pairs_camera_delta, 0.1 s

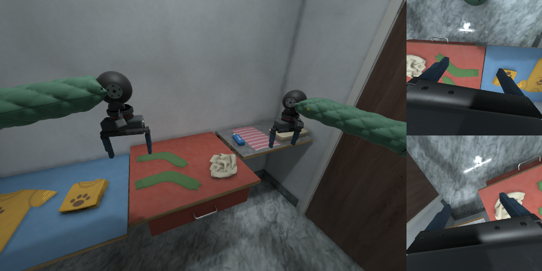R 378 39 746, 0 88 47, -98 10 -18, 110. L -243 55 523, 0 88 47, -98 10 -19, 110. Base. Head -12 27. Camera 832, 0 -88 -47

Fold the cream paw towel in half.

R: position x=+1 y=+0 z=+0 rotation rx=+0.1 ry=+0.0 rz=+0.0 | L: position x=+1 y=+0 z=+0 | base forward=+18 left=-39 turn_left=+1.0
